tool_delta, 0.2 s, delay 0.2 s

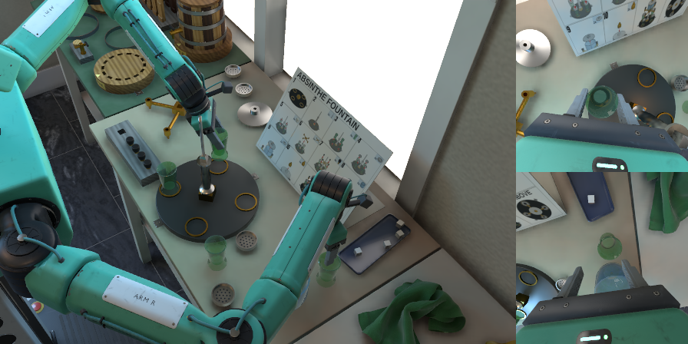R 155 1037 663, 0 100 0, 46 1 -89, 74. L -94 1042 1020, 39 92 1, 1 0 -100, 53. Base. Camera 1174, 1 76 65, 100 -1 0

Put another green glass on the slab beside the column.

R521522517500500500500 L489512509500500500496 B500500500
